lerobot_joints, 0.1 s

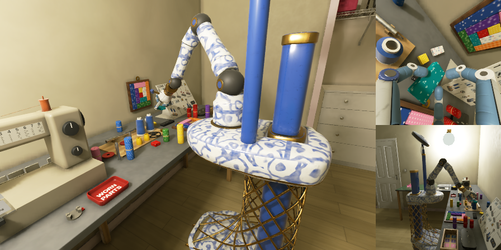R joints 35 36 18 119 9 -25 42, 617 -192 162, 74 -22 -64, 5 -93 38, 39, tips 0 -31 133, 21 12 132, -24 15 134. Torso joints 583. Base. Camera -179 728 437, 50 -80 -34, -86 -51 -4
{"j1.pos": 35.2, "j2.pos": 36.3, "j3.pos": 17.8, "j4.pos": 119.2, "j5.pos": 8.6, "j6.pos": -24.6, "j7.pos": 42.2, "grip.pos": 28, "thumb_x.pos": 0.0, "thumb_y.pos": -30.6, "thumb_z.pos": 133.3, "index_x.pos": 20.8, "index_y.pos": 11.9, "index_z.pos": 131.7, "middle_x.pos": -24.2, "middle_y.pos": 14.9, "middle_z.pos": 133.5, "t1.pos": 582.8, "forward.pos": 0.0, "left.pos": 0.0, "turn_left.pos": 0.0}

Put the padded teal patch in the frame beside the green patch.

{"j1.pos": 28.8, "j2.pos": 34.9, "j3.pos": 10.7, "j4.pos": 124.9, "j5.pos": 23.2, "j6.pos": -31.6, "j7.pos": 42.2, "grip.pos": 17, "thumb_x.pos": 0.0, "thumb_y.pos": -28.3, "thumb_z.pos": 132.3, "index_x.pos": 21.3, "index_y.pos": 12.5, "index_z.pos": 131.4, "middle_x.pos": -21.7, "middle_y.pos": 10.7, "middle_z.pos": 131.4, "t1.pos": 582.9, "forward.pos": 0.3, "left.pos": 0.1, "turn_left.pos": 0.0}
